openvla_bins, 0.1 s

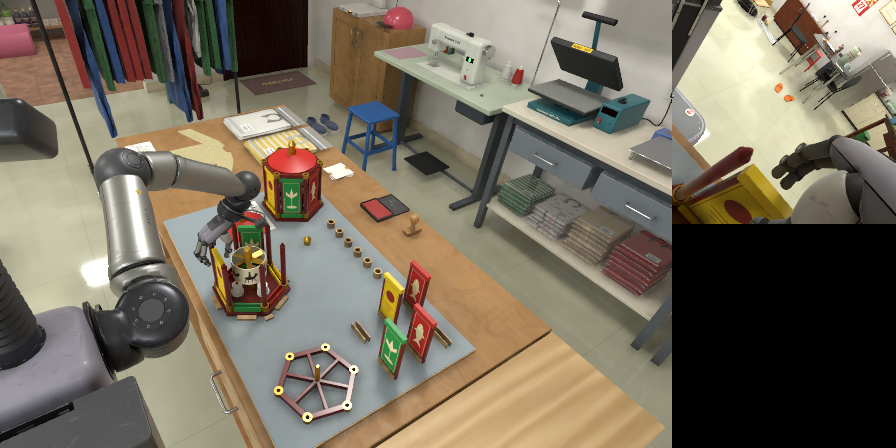R -295 83 1077, -5 78 63, -85 30 -44, 36, tips 12 15 104, 20 63 105, 5 64 105, -8 34 55. Base. Camera 931, 5 -77 -63

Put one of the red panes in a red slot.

128 128 128 128 128 128 116 128 128 128 128 128 128 128 128 128 128 128 128 128 128 128
